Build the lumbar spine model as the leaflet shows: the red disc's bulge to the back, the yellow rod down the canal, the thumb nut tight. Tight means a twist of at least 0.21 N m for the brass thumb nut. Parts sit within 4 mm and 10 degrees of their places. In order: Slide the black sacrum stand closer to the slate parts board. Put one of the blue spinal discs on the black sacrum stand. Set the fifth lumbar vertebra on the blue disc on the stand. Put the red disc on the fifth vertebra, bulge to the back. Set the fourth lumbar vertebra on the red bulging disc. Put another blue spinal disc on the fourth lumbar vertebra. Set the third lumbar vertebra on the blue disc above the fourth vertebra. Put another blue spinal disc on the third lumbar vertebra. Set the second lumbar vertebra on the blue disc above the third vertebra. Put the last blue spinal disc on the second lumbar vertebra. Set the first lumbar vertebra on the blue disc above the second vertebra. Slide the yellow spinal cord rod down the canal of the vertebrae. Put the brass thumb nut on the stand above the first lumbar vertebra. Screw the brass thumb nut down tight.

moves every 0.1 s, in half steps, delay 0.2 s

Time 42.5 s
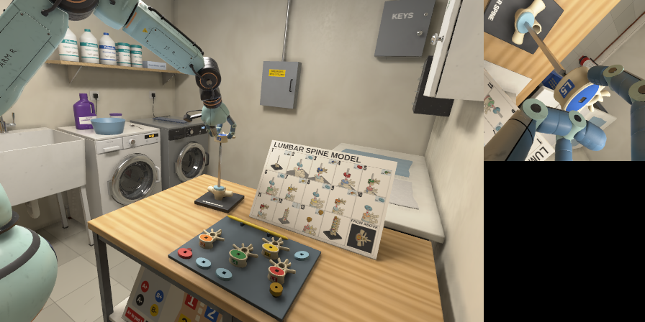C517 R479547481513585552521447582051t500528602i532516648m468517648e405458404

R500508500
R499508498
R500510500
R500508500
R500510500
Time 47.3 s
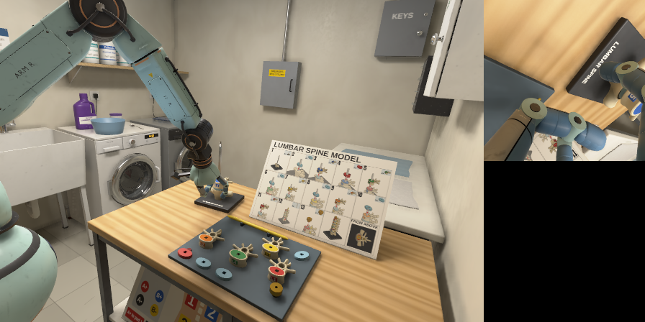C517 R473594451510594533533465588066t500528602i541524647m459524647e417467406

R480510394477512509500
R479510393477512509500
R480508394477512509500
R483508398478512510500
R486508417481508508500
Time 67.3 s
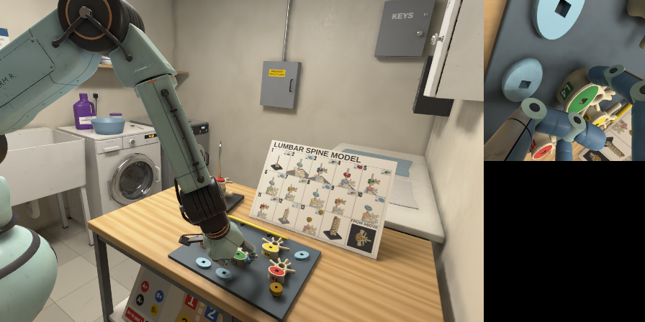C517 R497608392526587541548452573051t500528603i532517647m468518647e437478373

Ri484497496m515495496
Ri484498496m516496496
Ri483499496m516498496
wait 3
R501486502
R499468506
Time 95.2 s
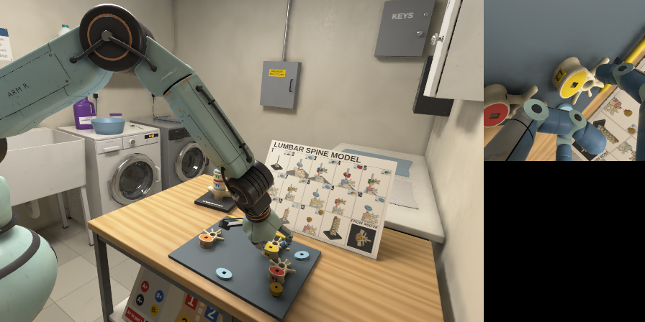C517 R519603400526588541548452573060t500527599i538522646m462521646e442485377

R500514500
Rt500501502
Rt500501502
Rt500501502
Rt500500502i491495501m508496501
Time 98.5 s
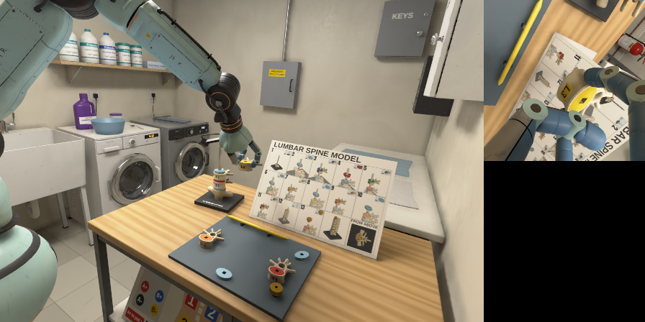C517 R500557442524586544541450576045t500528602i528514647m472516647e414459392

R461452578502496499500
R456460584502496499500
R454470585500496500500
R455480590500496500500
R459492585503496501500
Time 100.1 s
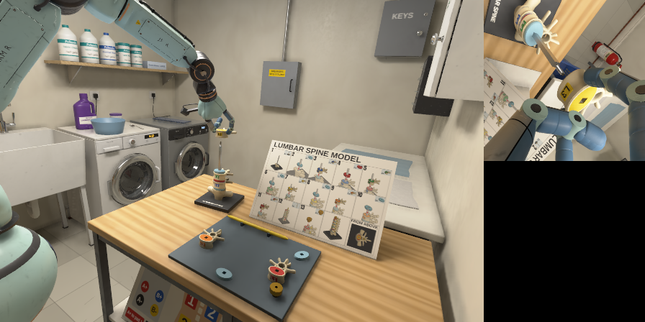C517 R479543482522585547536448577045t500528602i528514647m472516647e400455404

R499510498
R499510498
R499508498501502502500
R499508498
R500508500500500500500
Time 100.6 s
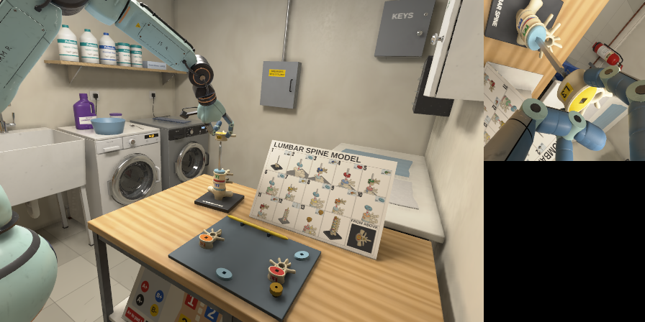C517 R478546482522585548537448577045t500528602i528514647m472516647e401456404

R500506500
R498506501
R500508500
R500510500
R500510500
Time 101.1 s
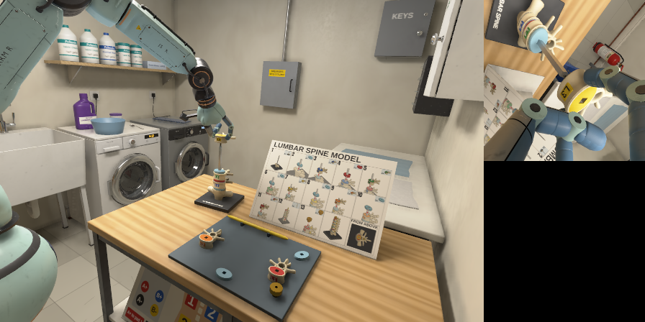C517 R478548482522585548538448576045t500528602i528514647m472516647e401456405

R500510500
R500510500
R500510500
R500510500
R500510500
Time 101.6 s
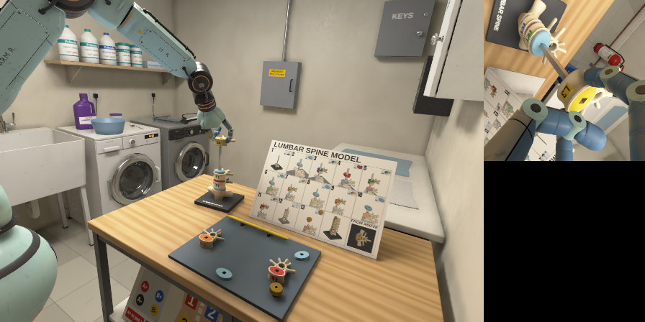C517 R478551482521585548538448576045t500528602i528514647m472516647e402457405

R500510500
hold
hold
hold
R499522498
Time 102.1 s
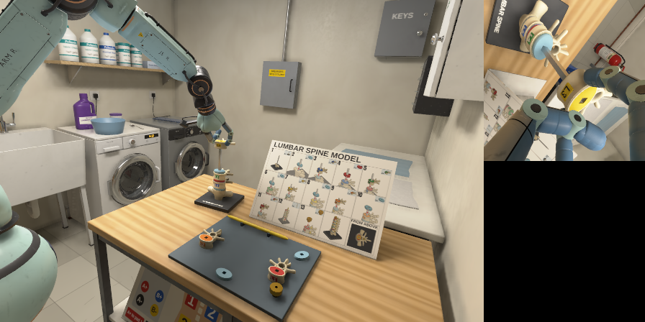C517 R478553482522585548538448576045t500528602i528514647m472516647e403458406

R499544498
R500562500
R501568502
R500570500
R500560500
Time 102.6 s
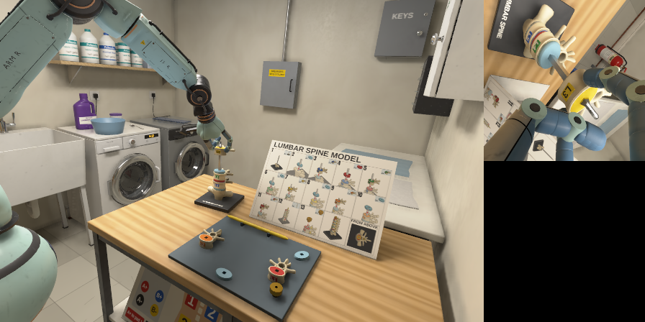C517 R478562481521585548538448576045t500528602i528514647m473516647e405460408

R500542500
R500526500
R500512500
hold
hold
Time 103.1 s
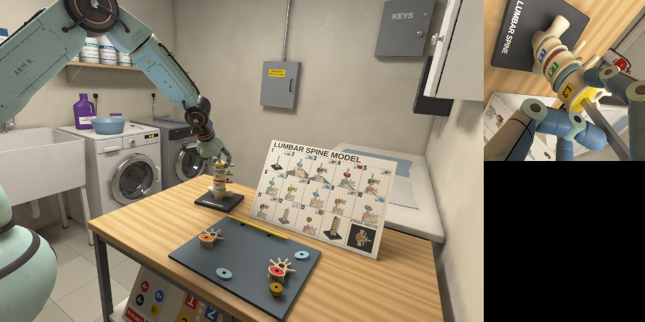C517 R478575481521585548538448576045t500528602i528514647m473516647e410465412

R501502502i510505500m490505500
hold
Ri510506500m490506500
Ri509506500m491505500
Ri503503500m497502500
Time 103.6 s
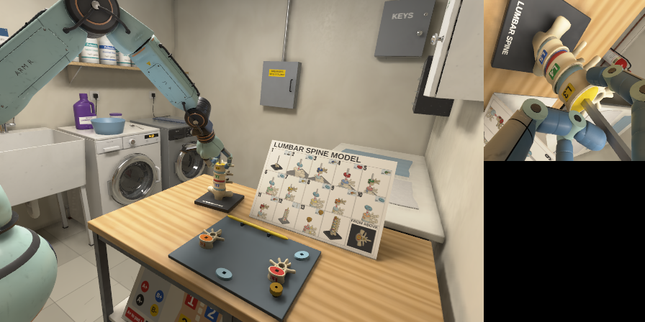C517 R478576481522585548538448576053t500528602i533517646m468519647e411466412

Ri500502500
Ri498500500m502499500
hold
hold
hold
R493500486498498501500
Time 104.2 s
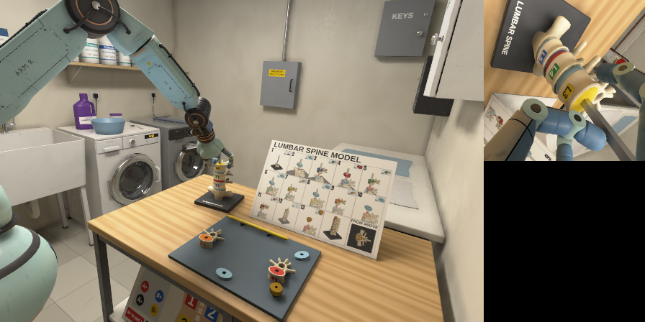C517 R478576481522585548538448576061t500528602i538521647m462522647e411466412

R486502466494496502500
R483506441490492502500
R485510418488490504500
R493514402485488503500
R503518396483488504500
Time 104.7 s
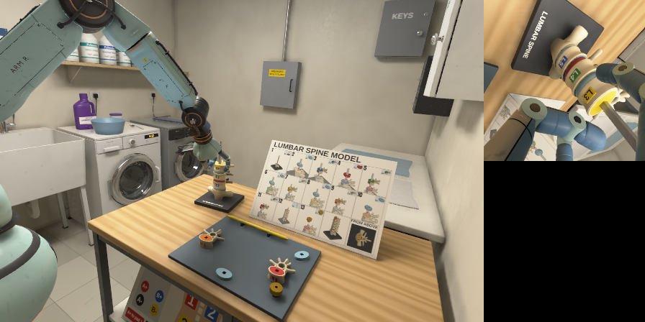C517 R475577472518588544535452581061t500528602i538521647m462522647e410463409

R514524398482488505500
R520526399482488505500
R523526399482488505500
R524526398481488504500
R526526397481488504500
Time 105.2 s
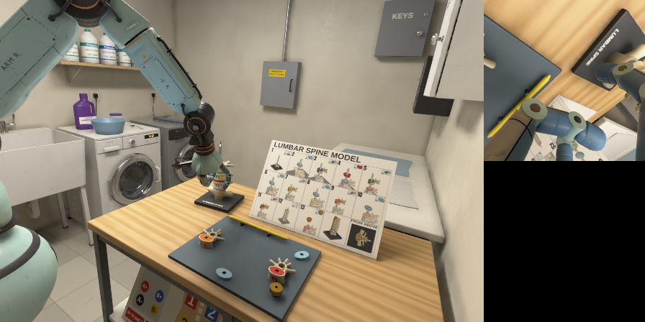C517 R477583444511594533527466590061t500528602i538521647m462522647e413461400

R525526400482488503500
R525526400482488503500
R525526400481488504500
R524526401481490504500
R525526400482490503500
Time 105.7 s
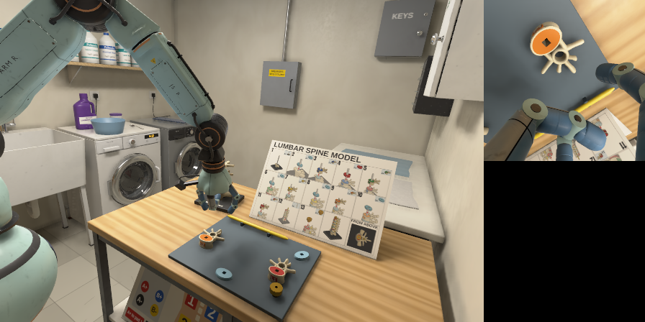C517 R484590416505598518517481597061t500528602i538521647m462522647e421464393

R525526400482490503500
R523524406482490503500
R518520424487492502500
R513514449491496501500
R506508474493498500500
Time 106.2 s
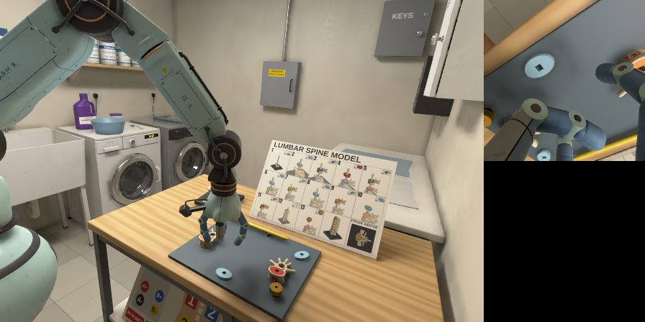C517 R490597389500600503508497600061t500528602i538521647m462522647e429470384

hold
hold
hold
R500518500t500489517i490495500m510494500
R500534500t500455540
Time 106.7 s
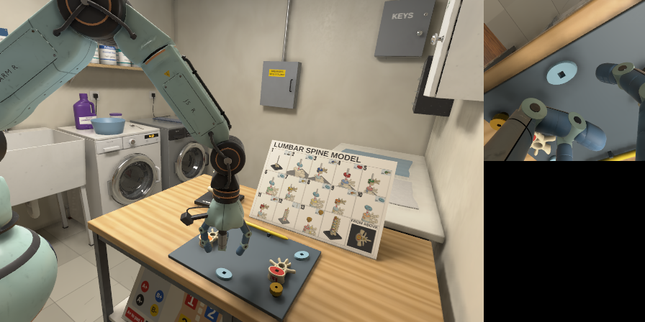C517 R491598384500600500506500600061t500528602i538521647m462522647e431471382

R501542502t500449539
R501540502t500456523
R500534500t500477507
R500526500t500490502
R502516499
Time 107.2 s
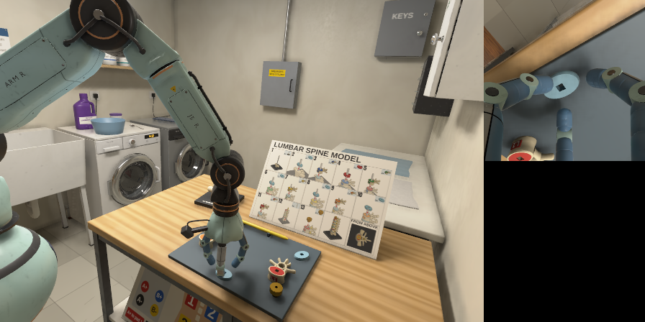C517 R491607384500600500506500600044t500475645i528517647m472516647e435476383

Rt500498500
Rm499500500
R500502500500498500500
Rm498500500
R500502500500500500500
Rt500505500i495497500m504497500
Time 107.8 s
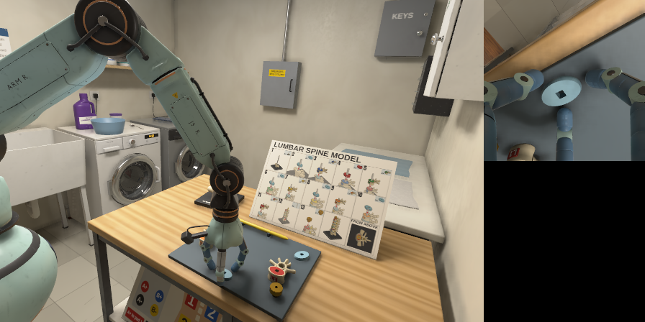C517 R491610384500600500506500600048t500468646i528517646m473516646e436478383

Rt500511500i490494500m510495500
R500500500t500511500i490494500m510494500
Rm507496500
Rt500502498i497498498m503498498
Rt500505497i493496496m507496496
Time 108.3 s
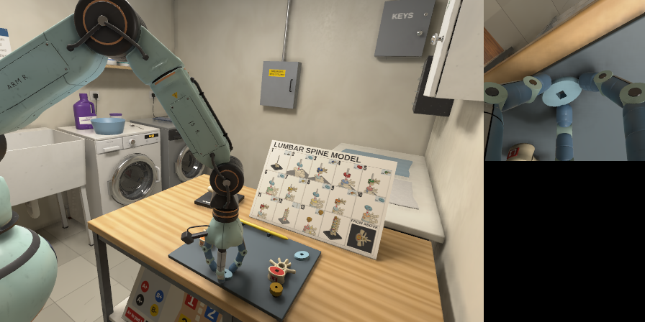C517 R491610384500600500506500600033t500476647i521513647m479512647e436478383

Rt500507496i490494494m510494494
Ri491495496m509495496
hold
hold
hold
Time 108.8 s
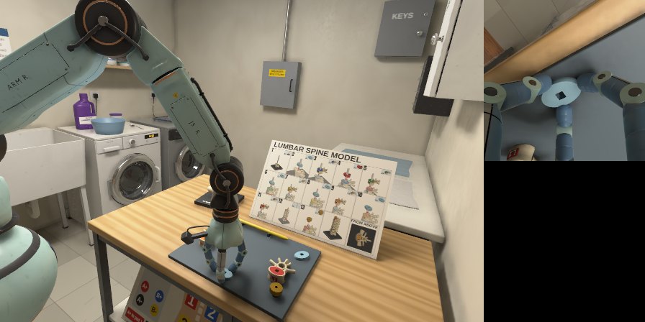C517 R491610384500600500506500600031t500477646i520512646m480512646e436478383

hold
R498486501
R499468506
R501444519499498503500
R501428536
R500422553499498503500
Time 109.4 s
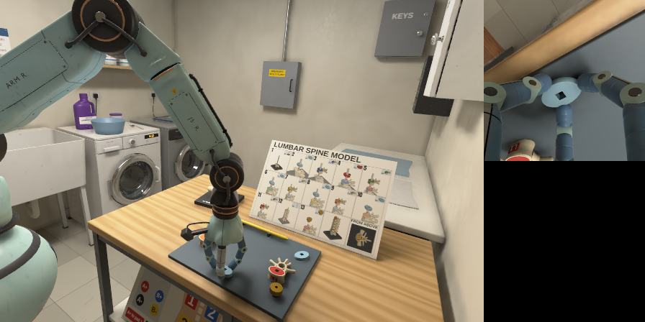C517 R491606385500600500506500600031t500477646i520512646m480512646e435476383

R501424568498496504500
R501430575498496504500
R501432579499496503500
R500436578499496503500
R500434580499496503500
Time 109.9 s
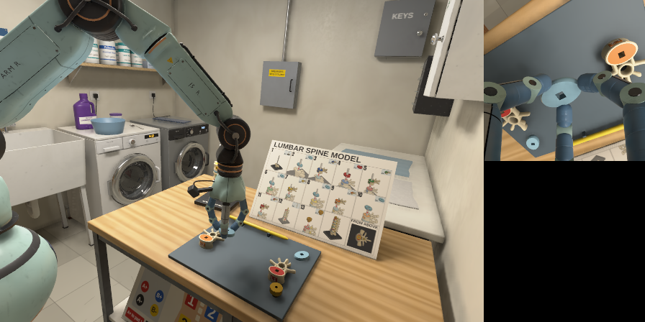C517 R491586400498600498503502600031t500477646i520512646m480512646e426468389

R500438580501496502500
R501440582501496502500
R499438583
R499438586501498502500
R496442586501496502500
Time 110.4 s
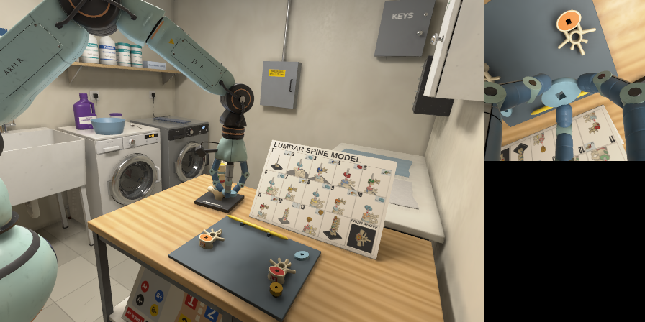C517 R491569422496600498499502600031t500477646i520512646m480512646e420466397

R494444587500496500500m508494496
R494446589502496499500
R492452591502496499500
R490458594502496499500
R488466596502496499500
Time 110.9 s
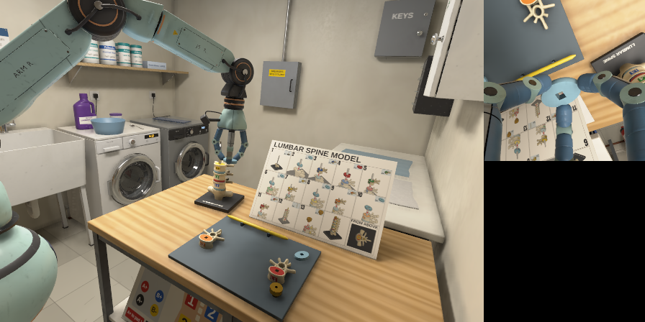C517 R490553445496600498496502600031t500477646i520512646m479511646e418468406

R488474598503496498500
R485482601
R482490600503496498500
R481496596502496496500
R485500574
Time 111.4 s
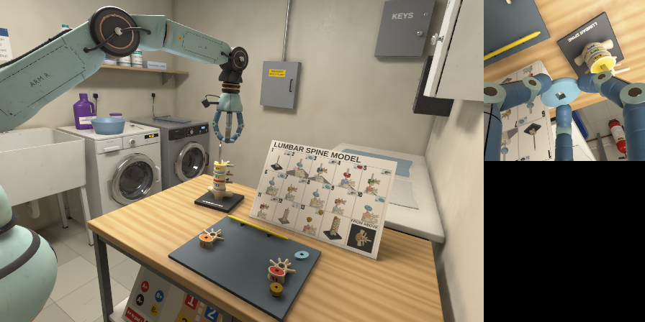C517 R486544472498600499493501600031t500477646i520512646m479511646e419478419

R489502551502498499500i493494497m509495496
R495502525
R498502508
hold
hold
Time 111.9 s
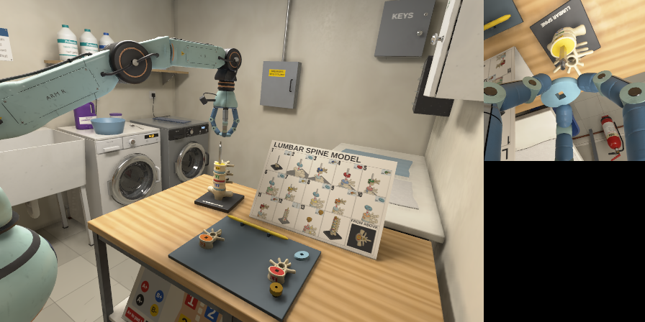C517 R483544489500600499491501600031t500476646i521511646m480512646e421491429

R494508495
R485516489
R481516486499500503500
R483514490
R491510494
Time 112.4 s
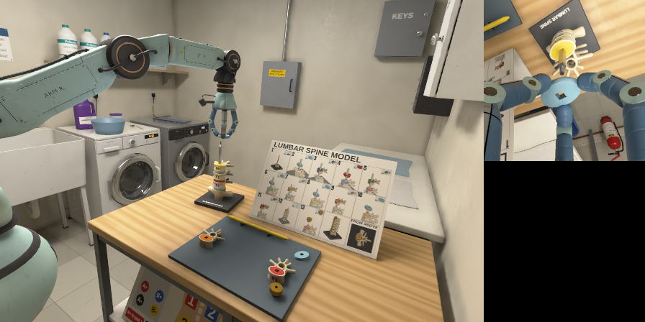C517 R481546488500600500491500600031t500476646i521511646m480512646e419487428

Ri491496497m508494497
hold
hold
R500502500
R500506500
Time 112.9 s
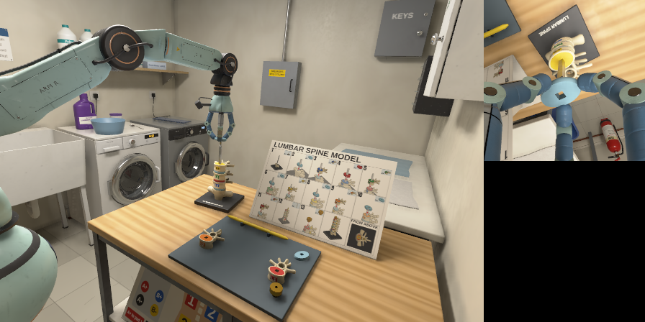C517 R479548487499600499491500600031t500476646i520512646m479511646e417483426

R500508500
R500508500
R501506502
R500506500i493494497m509494496
R500508500
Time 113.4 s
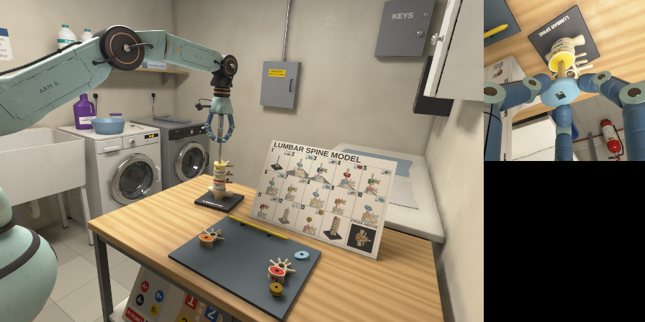C517 R479549487499600499491501600031t500476646i520512646m479511646e417483427

R500510500
R500512500
R500512500
R500510500
R500510500
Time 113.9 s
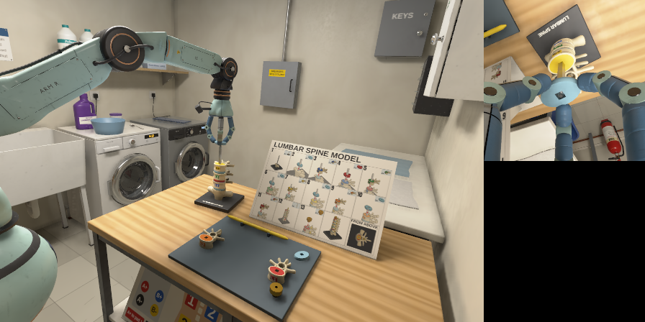C517 R479552487498600499491501600031t500476646i520511646m479511646e417484427

R500512500
R500512500
R500508500
hold
hold
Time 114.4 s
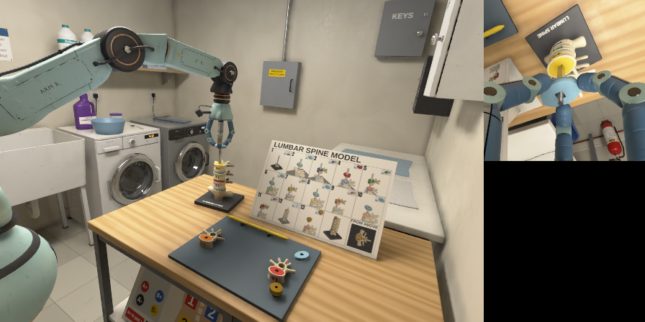C517 R479555487498600499491501600031t500476646i520511646m479511646e417484427

R500500500
hold
R500508500
R500522500
R500536500
R500550500
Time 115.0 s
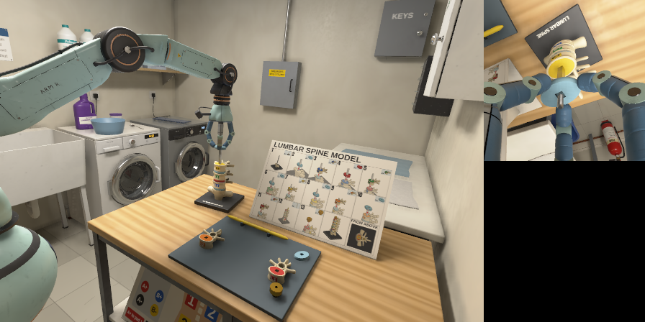C517 R479556487499600499491500600031t500476646i520511646m479511646e417484427

R500550500
R500542500
R500530500499500498500
R499522498
R500512500500500500500
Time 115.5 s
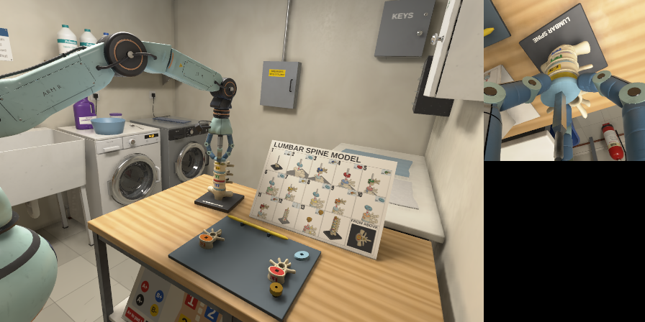C517 R479568487499600499491501600031t500476646i520511646m479511646e418487428

R500504500
hold
hold
Rt500504499i496498498m504497498
Rt500499500i499500500m501500500
Rt500498500i502501500m498501500
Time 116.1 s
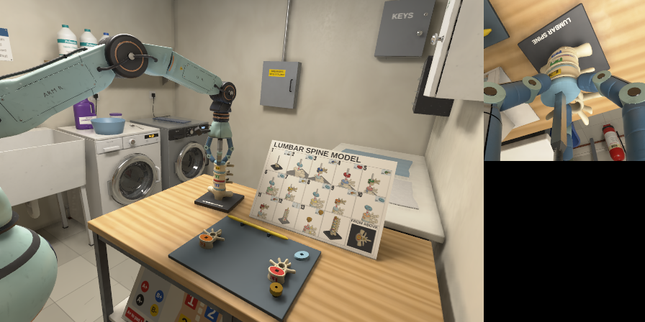C517 R479571487499600499491501600031t500476646i521511646m479511646e419487429

Rt500496500i504502500m497502500
Rt500494500i506503500m494503500
Ri506503500m495504500
Ri504502500
Rt500498500
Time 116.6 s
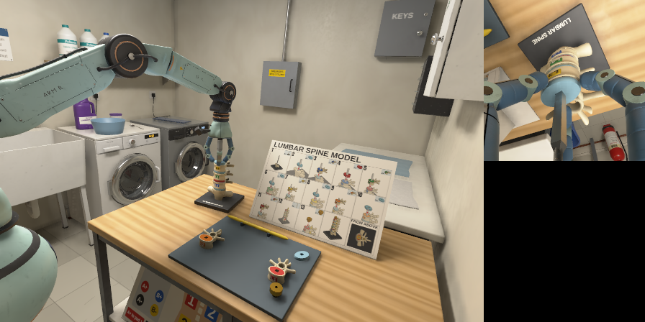C517 R479571487499600499491501600040t500472646i524514646m476513646e419487428

R501492497
R503476493506502501500i500501500
R506472474511504502500
R511484446516506501500
R515504424520510501500
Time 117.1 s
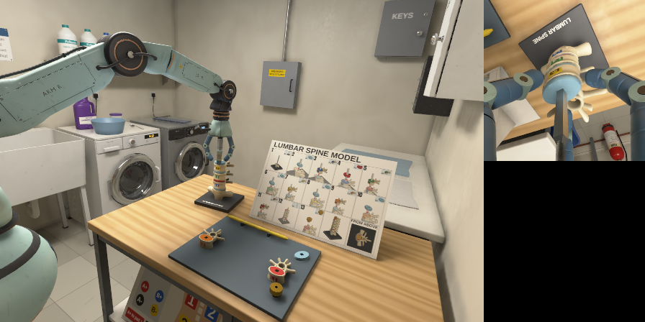C517 R479568487499600501491499600048t500468646i528516646m472516646e418486427

R515526407520512501500
R510542398522514500500
R503548396523514501500
R497548397520514501500
R491548399519516499500
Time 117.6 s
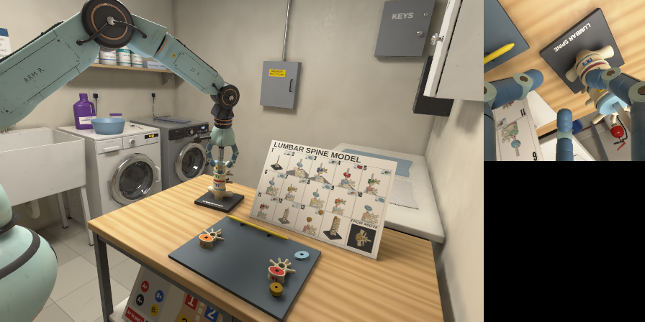C517 R483571466499598519501481598048t500468646i528516646m472516646e417471412

R488546401518518497500
R486546400516520499500
R484546397515520497500
R481544399515520497500
R479540400514522495500
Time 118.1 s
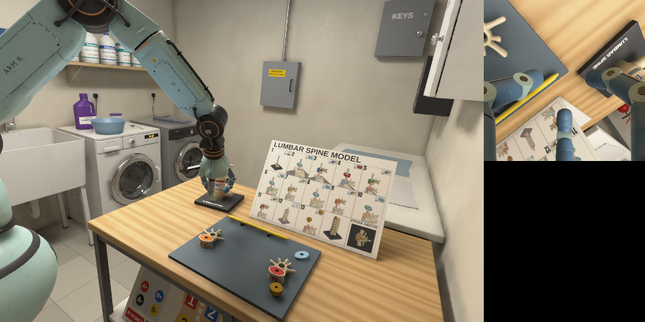C517 R481584439504593536516464592048t500468646i528516646m472516646e419464397

R479538400511524495500
R481534413508520494500
R485526433507514495500
R491516460503508498500
hold
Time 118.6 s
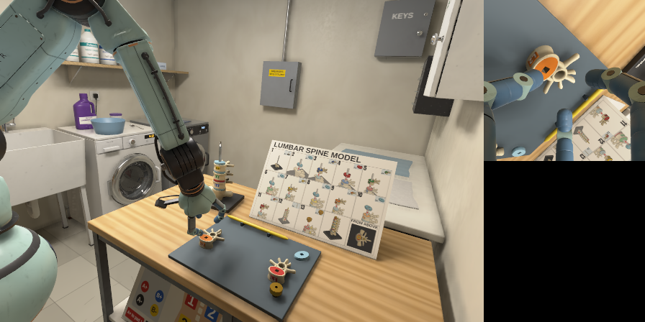C517 R476595412517588545531452582048t500468646i528516646m472516646e422463383

R499502498
hold
hold
Rt500509503i508504500m492504500
Rt500515499
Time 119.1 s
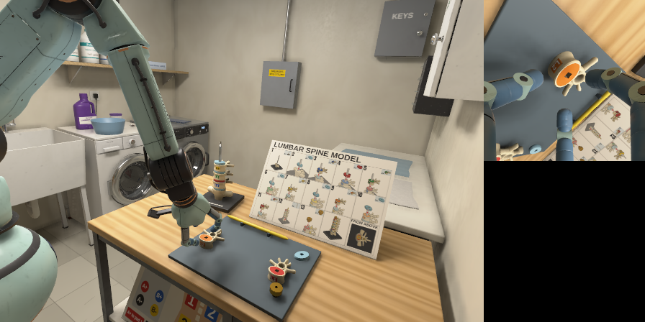C517 R474597407519587546534450580048t500468646i528516646m472516646e424464380

Rt500524490
Rt500526485
Rt500524483
Rt500519486
Rt500516487
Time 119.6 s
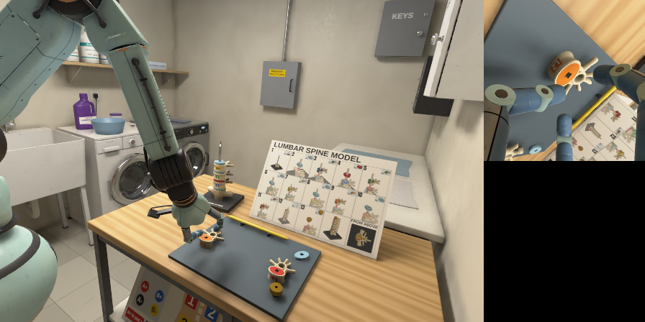C517 R474597407519587546534450580040t500497636i535520646m465520646e424464380

Rt500513488
Rt500513483
Rt500512485
Rt500507489
Rt500503493
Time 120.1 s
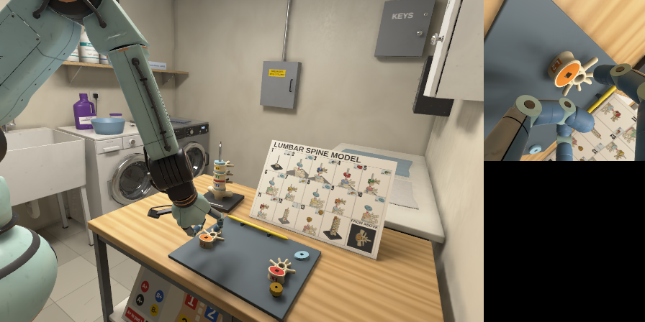C517 R474597407519587546534450580054t500522612i536520646m465520646e424464380

R501502502
R501518504t500500496
R503534508500502500500t500500496
R504540509
R503538508
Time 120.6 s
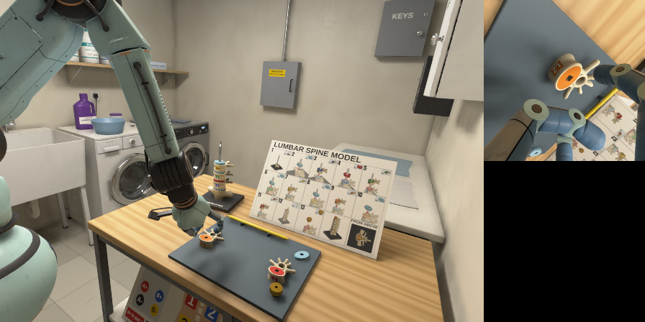C517 R475600408519587546534450580057t500527602i536520646m465520646e425465381

R502532503499500498500
R500524500t500500501
R500514500t500501502
Rt500501502
Rt500501502
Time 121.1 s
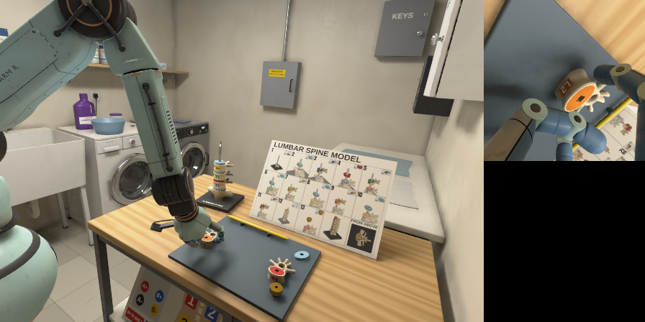C517 R475608409520587546534450580057t500528600i536520646m465520646e431472382

R499500498t500500501
Ri491495500m508495500
Ri492495501m508495501
Ri492495500m508495500
Ri494497500m506497500
Ri492497499m507497499
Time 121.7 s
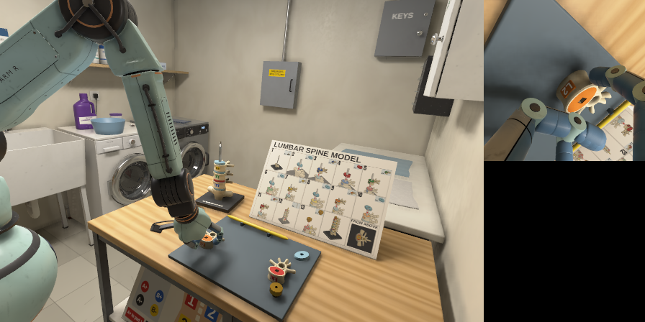C517 R475608409520587546534450580049t500528602i530517647m470517647e431472382

Ri489496499m510496499
Ri488496498m511496499
Ri487496497m512497498
Ri485496495m515496496
Ri485497495m515497495
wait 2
R501486502
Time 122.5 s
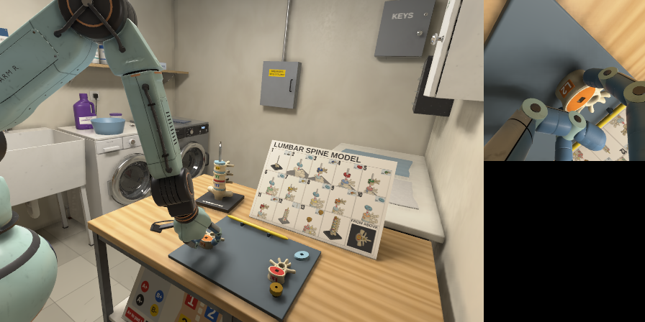C517 R475608409520587546534450580044t500528602i527514648m473515648e431472382

R502464506
R501438519502496499500
R500418532503494501500
R503412549503494501500
R504414563504492499500
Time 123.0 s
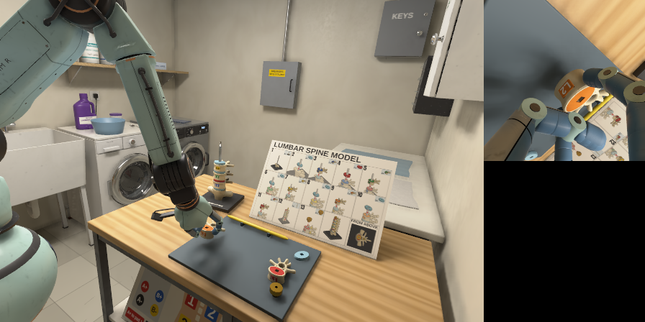C517 R475598411520586547533450580044t500528602i527514648m473514648e426467383

R504420573504492499500
R504422575503494501500
R505424577502494499500
R506424579502494499500
R506426579503494501500
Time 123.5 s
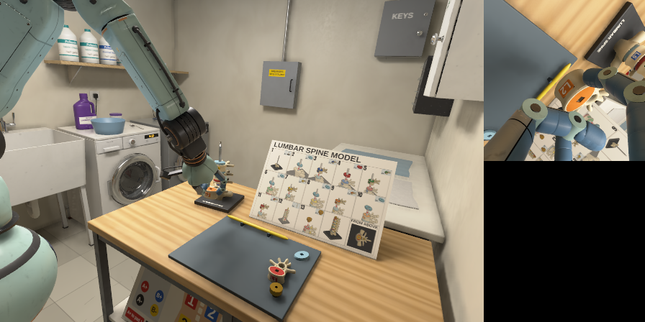C517 R476576430517585549528448581044t500528602i527514648m473514648e411456388

R505424581
R504426580503496501500
R505426581502496499500
R505434584502496499500
R507440590
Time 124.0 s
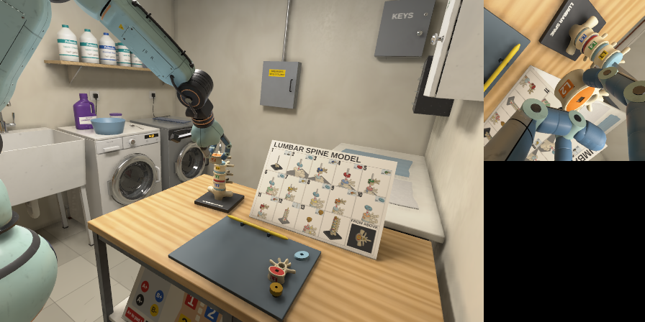C517 R478555452515585551524447581044t500528602i527514648m473514648e402452392

R507456598501498502500
R507470598
R507486583
R504496558502498499500
R503500529
